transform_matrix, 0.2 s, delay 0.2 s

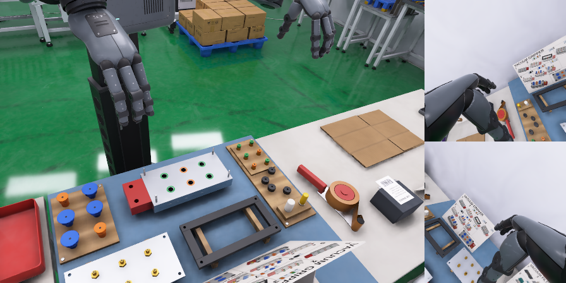R 536 -264 523, 1 0 -100, 100 0 1, 96, tips 17 -13 122, 29 106 123, 6 107 125, -18 107 121. L 566 199 524, 1 0 -100, -100 0 -1, 96, tips 17 13 122, 29 -106 123, 6 -107 125, -18 -107 121. Base. Camera 941 -444 821, -52 52 -68, 65 76 9
right matrix: -0.001 1.000 0.006 0.536 1.000 0.001 -0.003 -0.264 -0.003 0.006 -1.000 0.523; gripper: 0.096; thumb: 0.017 -0.013 0.122; index: 0.029 0.106 0.123; middle: 0.006 0.107 0.125; ring: -0.018 0.107 0.121
left matrix: 0.000 -1.000 0.007 0.566 -1.000 0.000 -0.004 0.199 0.004 -0.007 -1.000 0.524; gripper: 0.096; thumb: 0.017 0.013 0.122; index: 0.029 -0.106 0.123; middle: 0.006 -0.107 0.125; ring: -0.018 -0.107 0.121
base: 0.000 0.000 0.000

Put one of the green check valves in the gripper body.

right matrix: -0.001 1.000 -0.001 0.543 1.000 0.001 0.000 -0.269 0.000 -0.001 -1.000 0.519
left matrix: 0.000 -1.000 0.000 0.575 -1.000 0.000 0.000 0.194 0.000 0.000 -1.000 0.521
base: 0.065 -0.006 -0.184
